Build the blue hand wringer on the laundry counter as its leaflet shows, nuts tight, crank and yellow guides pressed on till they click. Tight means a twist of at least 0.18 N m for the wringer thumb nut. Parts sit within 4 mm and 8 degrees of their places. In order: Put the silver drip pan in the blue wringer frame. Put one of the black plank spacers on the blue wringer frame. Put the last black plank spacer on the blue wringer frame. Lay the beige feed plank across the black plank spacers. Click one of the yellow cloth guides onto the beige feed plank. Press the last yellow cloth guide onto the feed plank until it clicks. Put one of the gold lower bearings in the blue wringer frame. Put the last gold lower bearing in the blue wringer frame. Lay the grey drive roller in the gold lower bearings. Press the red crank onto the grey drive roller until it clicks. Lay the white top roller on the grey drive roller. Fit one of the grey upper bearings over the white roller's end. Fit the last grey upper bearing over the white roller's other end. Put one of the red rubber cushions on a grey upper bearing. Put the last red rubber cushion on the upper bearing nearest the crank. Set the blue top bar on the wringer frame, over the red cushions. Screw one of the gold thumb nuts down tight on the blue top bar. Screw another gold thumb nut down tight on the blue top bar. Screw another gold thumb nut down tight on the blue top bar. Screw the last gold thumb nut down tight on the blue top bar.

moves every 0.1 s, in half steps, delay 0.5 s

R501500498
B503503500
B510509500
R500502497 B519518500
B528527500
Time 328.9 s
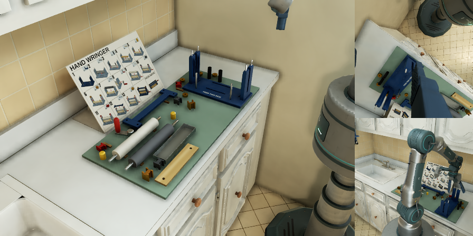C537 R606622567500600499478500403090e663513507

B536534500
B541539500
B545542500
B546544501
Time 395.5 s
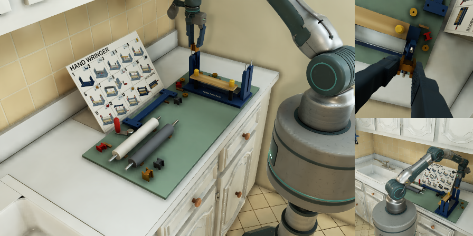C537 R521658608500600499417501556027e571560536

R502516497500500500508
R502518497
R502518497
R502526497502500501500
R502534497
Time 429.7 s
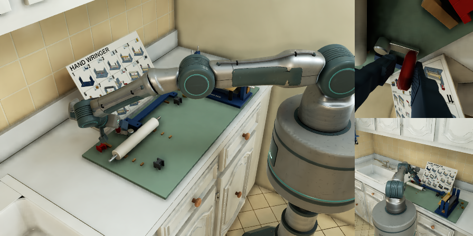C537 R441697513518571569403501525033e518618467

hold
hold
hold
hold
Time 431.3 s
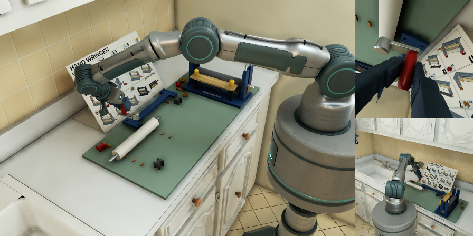C537 R456674517530581551411504546021e524581476

R606482530479532509500
R606482530480532510500
R605482529482532511500
R604482531483530513500
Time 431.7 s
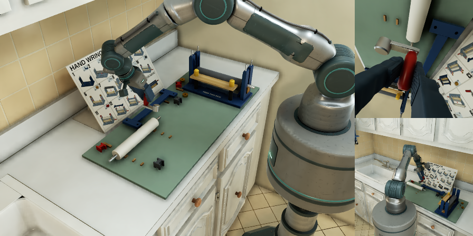C537 R479670524534589530424508564021e536560486

R602482530483530513500
R602482530484530515500
R602480530485530517500
R602480533487532515500
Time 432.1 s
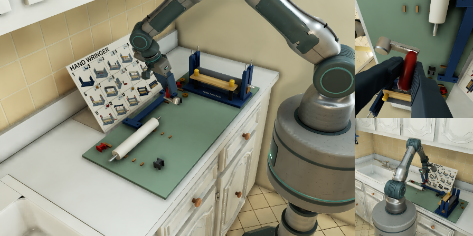C537 R501666530531595509440513579021e551545496

R601480531487530515500
R601482531488530516500
R601482531490530517500
R601480531491530519500
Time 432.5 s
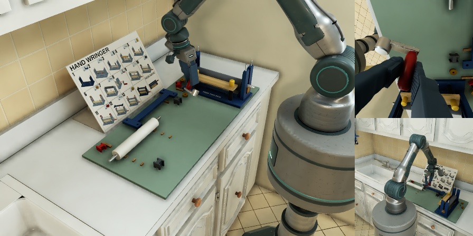C537 R523663537520598491457517589021e569535503

R600480533493530520500
R601480531493530520500
R600482533493530520500
R600480533494530518500
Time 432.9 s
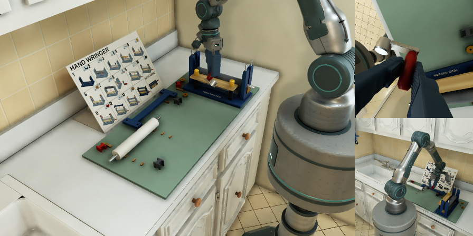C537 R544659544504598479476522595021e587528507

R601480534496530519500
R600482536497530520500
R601488534499530519500
R597498533499530519500
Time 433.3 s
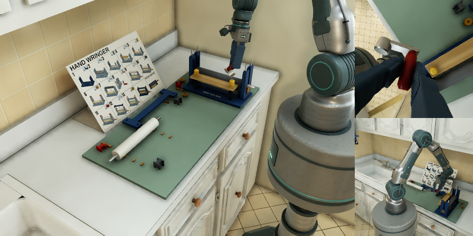C537 R565654551483595474495525597021e603524509

R586526531500530520500
R572558527502530521500
R546586519503530520500
R521602508506530519500
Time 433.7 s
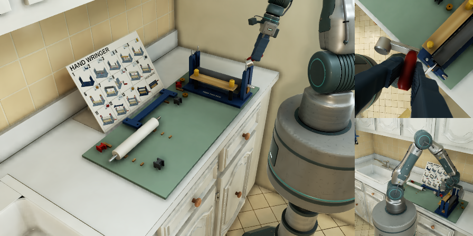C537 R586650560462590478512529595021e618523510

R503610502506530519500
R499610502506532519500
R496606502509530519500
R496598499508528516500
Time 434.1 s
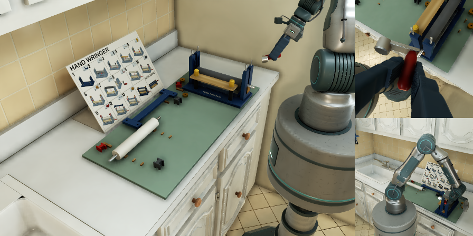C537 R603658567444582489529532590021e631530521

R497576498506522512500
R498550499504514508500
R497526498502506504500
R497510498502502501500
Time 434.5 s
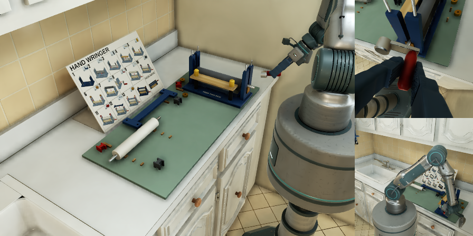C537 R605680568432573506544534583021e642546538

hold
R500500497
hold
hold
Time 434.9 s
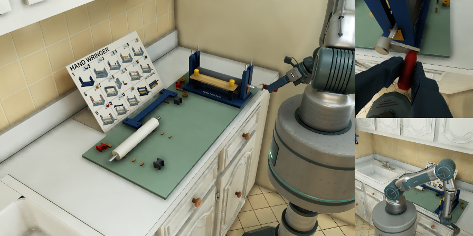C537 R605695569428566519552534578021e648559546

R498500496
R496500495
hold
hold
hold
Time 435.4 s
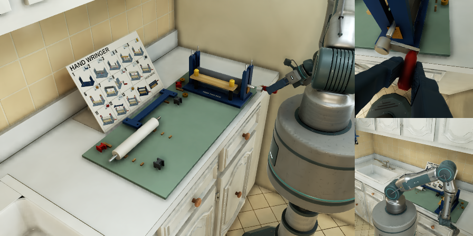C537 R604695569428566520552534578021e648559546

R495500504500500503500
R491500509
R489500509
R490500507
R491500506
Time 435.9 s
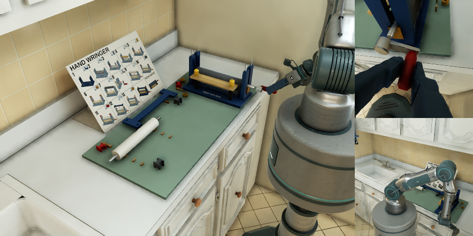C537 R604695568428566520552534578021e648559546

R491500506
R488500506
R488500506
R489500505
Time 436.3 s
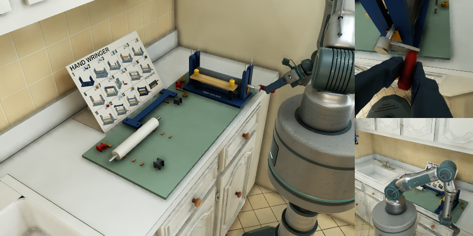C537 R602695570427566519552535578021e646559547

R492500504
R494500501
hold
R501500496
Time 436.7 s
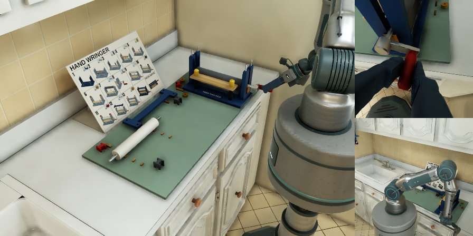C537 R600695572427566519552535578021e644559547

R508500493
hold
hold
hold
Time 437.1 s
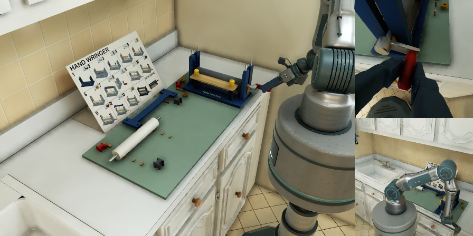C537 R599695573427566520552534578021e643559548

R504500495500500500510
hold
hold
hold
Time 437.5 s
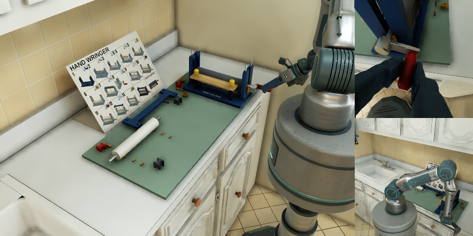C537 R599695572427566520552535578021e643559548

R512490497
R533472492
R543448489501496498522
R535424489499488494500
R521404491497480490500
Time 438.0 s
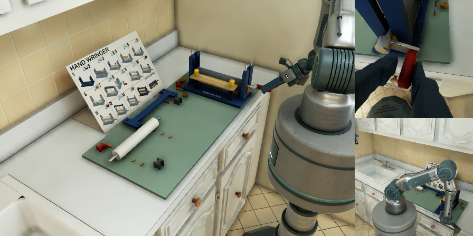C537 R600695572427566520552535578031e644559547

R509394491498476489500
R496392492498472489500
R484392488498472486500
R461408479498472486500
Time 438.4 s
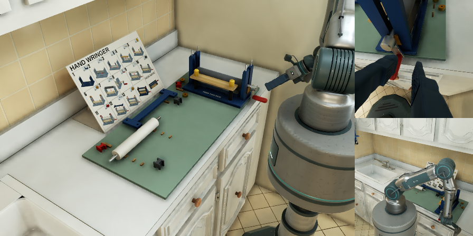C537 R606687571427566519551534579035e647549539

R433436463499470487500
R411470455499470487500
R402498451501472488500
R400516450503472490500
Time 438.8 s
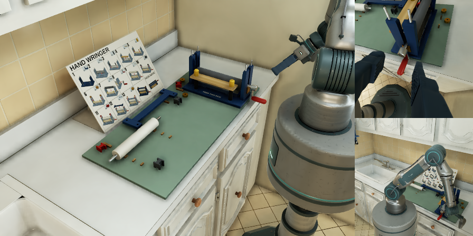C537 R608667569430571507541532586053e641536527

R400524450504472488500
R402526451504472488500
R402526451504472488500
R402526451505474489500
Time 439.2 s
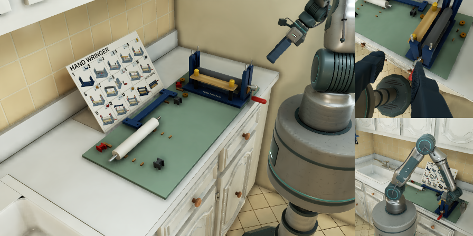C537 R593653561440580491523528593053e624524513

R402526451505474489500
R402526451505474489500
R401524453507472490500
R401524453507472490500
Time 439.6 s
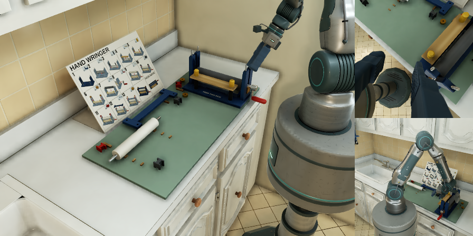C537 R572658551451585482506524597053e610524512

R401526453509474491500
R403526454508474493500
R404524452508472493500
R403524454510472493500
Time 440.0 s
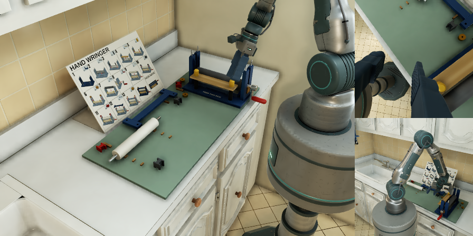C537 R551663541464590477489520597053e595526510

R401526453510474493500
R403526454510474493500
R401524455509474494500
R401524455511472495500
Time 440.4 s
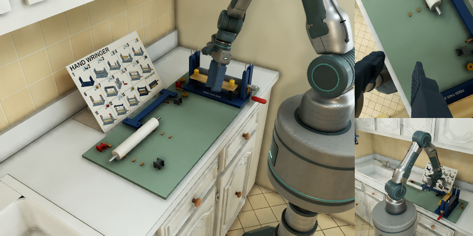C537 R530669531476594476470517594053e579530507

R401526455511472495500
R403526454512474497500
R401524455512474497500
R401524455512474497500
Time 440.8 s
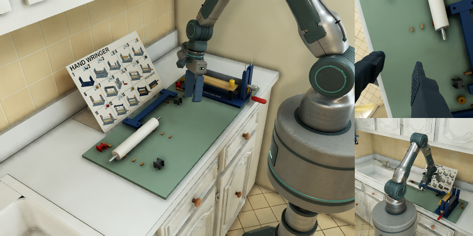C537 R509674521487597480452512587053e563538501

R400526457512474497500
R406526459513474499500
R414524462512476501500
R434526469509480501500
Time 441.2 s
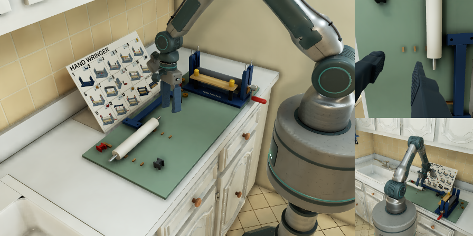C537 R487679512495599486436508576053e548548494

R461530482507486500500
R485526494504492501500
R496512499
hold
